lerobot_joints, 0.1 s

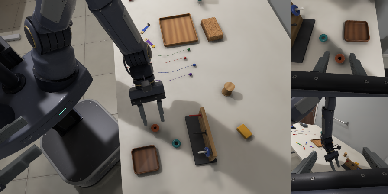R joints -15 16 -14 119 77 74 22, 377 -1 343, 1 100 -7, 91 2 41, 110. L joints -4 36 -41 127 105 44 16, 447 261 57, 59 -37 -72, -59 -81 -7, 48. Torso joints 507. Camera 650 107 711, -38 27 -88, 71 70 -10
{"right_j1.pos": -14.5, "right_j2.pos": 16.5, "right_j3.pos": -13.8, "right_j4.pos": 119.4, "right_j5.pos": 76.9, "right_j6.pos": 74.5, "right_j7.pos": 22.3, "right_grip.pos": 100, "left_j1.pos": -3.8, "left_j2.pos": 36.2, "left_j3.pos": -40.7, "left_j4.pos": 126.6, "left_j5.pos": 104.6, "left_j6.pos": 43.7, "left_j7.pos": 15.7, "left_grip.pos": 43, "t1.pos": 507.2}

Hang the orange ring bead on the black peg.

{"right_j1.pos": -14.5, "right_j2.pos": 16.5, "right_j3.pos": -13.8, "right_j4.pos": 119.4, "right_j5.pos": 76.9, "right_j6.pos": 74.5, "right_j7.pos": 22.3, "right_grip.pos": 100, "left_j1.pos": -0.4, "left_j2.pos": 38.1, "left_j3.pos": -39.2, "left_j4.pos": 126.8, "left_j5.pos": 106.9, "left_j6.pos": 47.9, "left_j7.pos": 16.9, "left_grip.pos": 43, "t1.pos": 507.3}
